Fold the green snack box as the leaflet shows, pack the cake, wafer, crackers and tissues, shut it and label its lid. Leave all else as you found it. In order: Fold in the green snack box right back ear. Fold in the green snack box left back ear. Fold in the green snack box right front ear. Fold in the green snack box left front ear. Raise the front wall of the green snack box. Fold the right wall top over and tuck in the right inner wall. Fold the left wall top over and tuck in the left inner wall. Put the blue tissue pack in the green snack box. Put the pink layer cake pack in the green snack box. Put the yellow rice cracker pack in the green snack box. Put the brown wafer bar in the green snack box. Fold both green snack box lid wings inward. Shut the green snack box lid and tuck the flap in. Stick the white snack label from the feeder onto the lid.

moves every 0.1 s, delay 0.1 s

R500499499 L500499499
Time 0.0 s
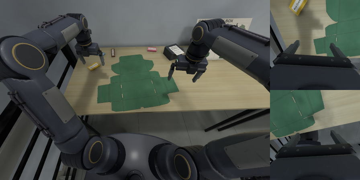C556 R556605331500600500599500490110e577537256 L435616373500600500599500490110e429545295 E506555

B498496506
B492486520
R501500498 B486473537
B481462551
B479458558
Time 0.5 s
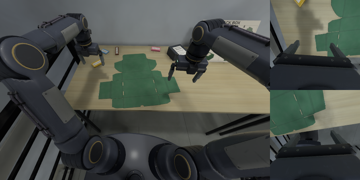C556 R556605331500600500599500490110e578537256 L435616372500600500599500490110e429545295 E506555

B479457559
B482463551
B486473538
B492485521
hold
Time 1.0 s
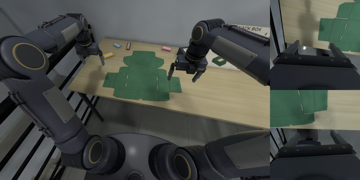C556 R555605331500600500599500490110e576537257 L434616373500600500599500490110e428545297 E506555

hold
hold
hold
hold
hold
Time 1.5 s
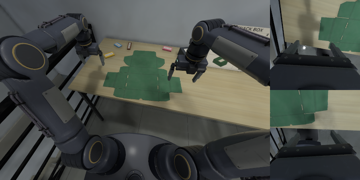C556 R556605331500600500599500490110e577537256 L435616373500600500599500490110e429545295 E506555

hold
E497499
E483495
E465489
E454486
E463488
hold
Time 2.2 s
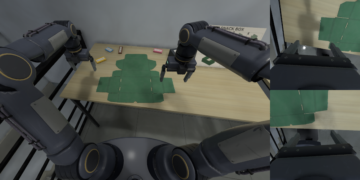C554 R544606336500600500600500501110e574538265 L419617364500600500600500501110e422546287 E499553

hold
hold
hold
hold
hold
R500505507500500500460 L508503504500500500460
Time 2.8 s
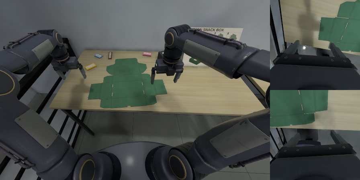C553 R535607339500600500600500508110e571539270 L409617358500600500600500508110e417547280 E495552

R500512518500500500460 L518508511500500500460
R500521532500500500460 L531514520500500500460
R500527543 L541519527500500500460
R500531549501500500460 L546522530500500500460
R500533551501500500460 L547522531501500500460
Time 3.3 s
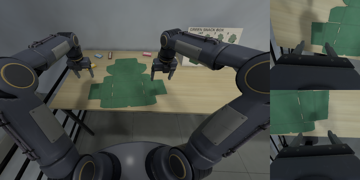C553 R535617355500600499600500508083e567541283 L424625368500600499600500509066e421550289 E495552

R500533551501500500460 L548521531501500500460
R500533550501500500460 L547522530500500500460
R500533550501500500460 L547522530500500500470
R499532550501500500460 L545522529
R500535548501500500460 L542527526
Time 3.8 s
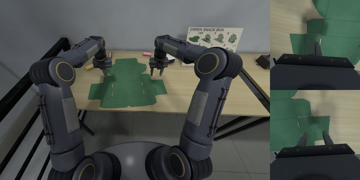C553 R535637386500600499600500509039e557559313 L452638386500600499600500509000e438565311 E495552

R500537543501500500461 L533531522
R502536528 L520533513
R502531512 L507532504
R502517502 L500524499
L499516499
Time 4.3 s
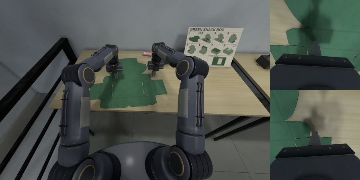C553 R536654399500600499600500509000e554574325 L462655393500600499600500509000e445576318 E495552

L499515499
L500513499
L499514499
hold
hold
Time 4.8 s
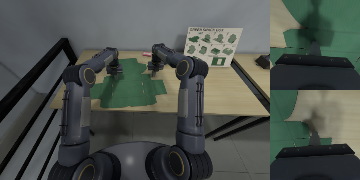C553 R536655399500600500600500509000e554574326 L462657394500600500600500509000e444577320 E495552

hold
hold
hold
R499499500
R499498500
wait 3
R499505500 L499513499
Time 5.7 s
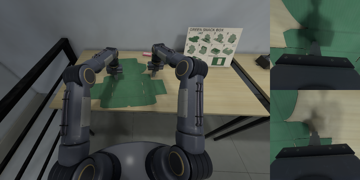C553 R535654400500600500600500509000e553575326 L462657394500600500600500509000e444578320 E495552

R499510500 L499512499
R499510500
R498505499
R496502499
R493501499
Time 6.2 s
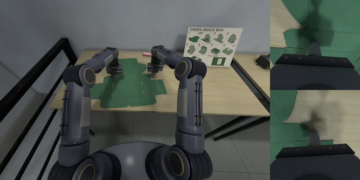C553 R535658400500600500600500508000e553576327 L462657393500600500600500509000e444577320 E495552

R489501498
R488500498
R492497499
R496492500
R495486500
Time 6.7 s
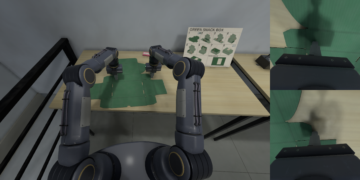C553 R532657399501600500600499508000e551576327 L461657393500600500600500509000e444577320 E495552

R492482499
R486478499
R477476498
R465479497
R456486496 L500512499
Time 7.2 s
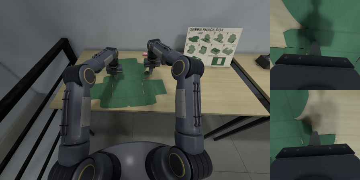C553 R527646399502600500600498508000e548573326 L461657394500600500600500509000e444578320 E495552

R451501495
R459510496
R469515498
R476521498
R485526498
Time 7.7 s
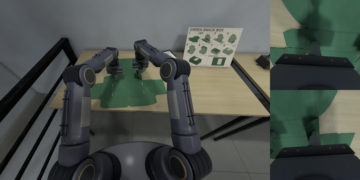C553 R505650397500600500600500509000e536576327 L462657393500600500600500509000e445578320 E495552

R492527499
R498517499
R500507499
R500502494
R501497487
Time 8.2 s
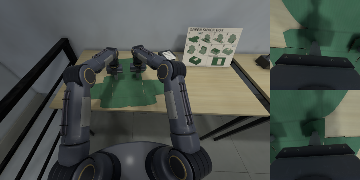C553 R503656397500600501600500508000e535578328 L462657394500600500600500509000e445578320 E495552

R502496474
R502496470e514474485 L499510499
R501500480 L499501499
R501505493 L493490498
R500506499 L461486496
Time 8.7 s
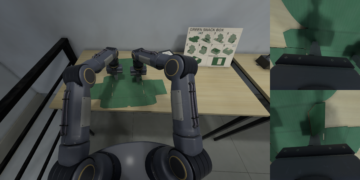C553 R504656386500600500600500509000e540569322 L461657393500600499600500508000e445577319 E495552

R500506499 L430489493
R499507499 L427497492
R500510499 L441502494
L468503497
hold
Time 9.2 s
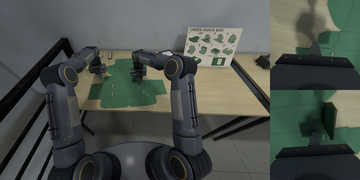C553 R504657387500600501600500509000e540570323 L431654391500600500600500509000e430573316 E495552

hold
L501499499
hold
L501500500
L501506500
L501511499
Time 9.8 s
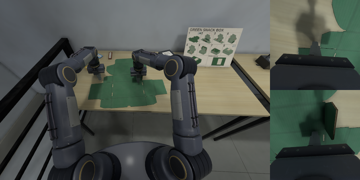C553 R504657387500600500600500508000e540570323 L430654391500600500600500508000e429574316 E495552

L500510499
L501505500
L504502500
L508501500
L511501500
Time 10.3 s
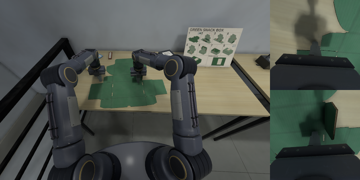C553 R504657387500600500600500508000e540570323 L431658391500600500600500509000e429575316 E495552

L511500500
L507497500
L504492500
L505486500
L507483500
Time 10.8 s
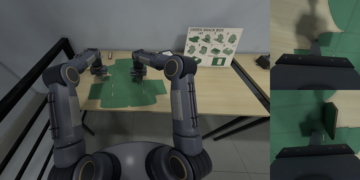C553 R504657387500600500600500508000e540570323 L434656391499600500600501509000e431574316 E495552

L514478501
L522475501
L534478502
L544486503
L549501503
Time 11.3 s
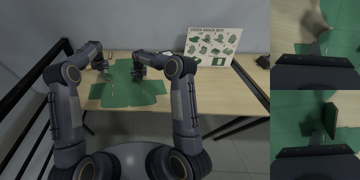C553 R505657387501600500600499508000e540570323 L443644392499600500600501509000e438571316 E495552

L540510504
R500510498 L530516503
L523522502
L515526500
L508526500
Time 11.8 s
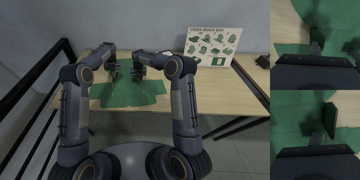C553 R504657387500600500600500508000e540570323 L461652393500600500600500508000e445576319 E495552

L503516500
L501506499
L500495499
L499479499
L499458499
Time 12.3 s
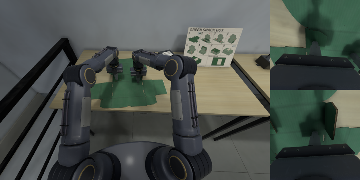C553 R504657387500600500600500508000e540570323 L462654393500600499600500508000e445576319 E495552

R500508498 L499449494
R501498497 L501463476
R503488493 L503481457
R513483478 L504496445
R524486461 L505502440e483464462
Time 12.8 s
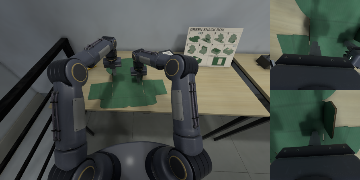C553 R505654383500600500600500509000e543564318 L463637380500600500600500509000e441557303 E495552

R529492454 L506509441e485473466
R530495454 L505514443
R533497455 L504521449
R535499457 L504526457
R536503466 L503527468
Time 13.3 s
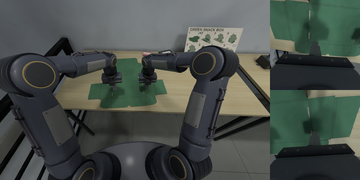C553 R522651360500600501600500508000e558549301 L465645351500600500600500509000e436546289 E495552

R537506475 L502523476
R533507482 L501514486
R527506487 L500505495
R517504492
hold
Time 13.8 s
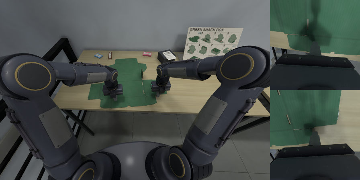C553 R539654349500600500600500508000e566546293 L466653342500600500600500509000e436546288 E495552

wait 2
L500499499
hold
R500500499 L500499499
L500499498
hold
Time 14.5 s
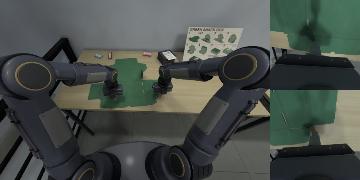C553 R540654348500600500600500509000e566546293 L466653342500600500600500509000e436546288 E495552

hold
hold
R500506499 L499505500
R499511498 L499511500
R499509499 L500513499
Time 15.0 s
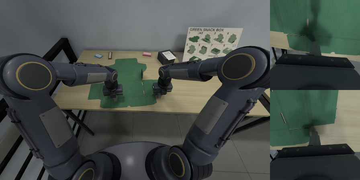C553 R540656348500600500600500509000e565546294 L466654342500600500600500509000e436546289 E495552

R499504499 L500511499
R497502499 L500510499
R493501499 L500512499
R490501499
R489500499
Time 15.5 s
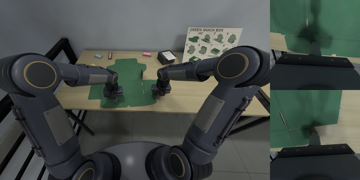C553 R537658349500600500600500508000e564547297 L466657343500600500600500509000e437547291 E495552

R492497499 L500512499
R495492499
R494487499
R492483499
R486478498
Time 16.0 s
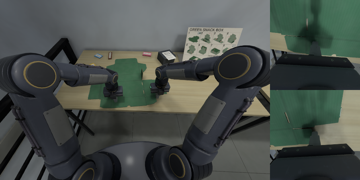C553 R536653348501600500600499508000e563546295 L466657343499600500600501509000e437547291 E495552

R477475498
R465479497
R456486496
R451501495
R460511496
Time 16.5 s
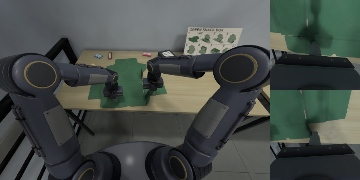C552 R521644347501600500600499509000e560544292 L466657343500600500600500509000e437547292 E495552

R469516498
R476521498
R485526499
R492526499
R497517499
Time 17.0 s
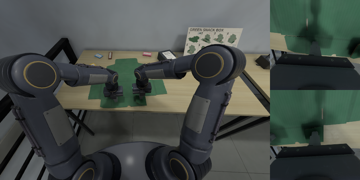C553 R508656346501600500600499509000e549548302 L466657343500600500600500509000e437547291 E495552

R499507500
R499502505
R498497512
R497495525
R497497529 L500511499
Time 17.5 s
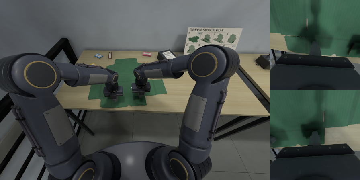C553 R507655351500600500600500509000e548550304 L466657343500600500600500509000e437547291 E495552

R498501519 L499501499
R500505507 L493491499
R501507500 L461487496
R500507498 L430490492
R499508498 L426497492
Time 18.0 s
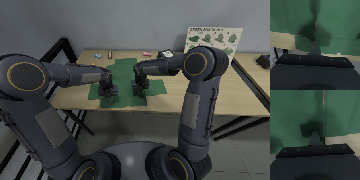C553 R507657356500600500600500508000e547552307 L450653341500600500600500509000e428545284 E495552

R499510498 L442502494
L469503497
L489501499
hold
hold
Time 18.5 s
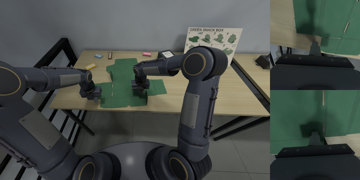C553 R507657357501600500600499508000e547552308 L434654340500600500600500509000e422545281 E495552

R499510498
hold
L501500500
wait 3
L501506500
L501511500
L501509499
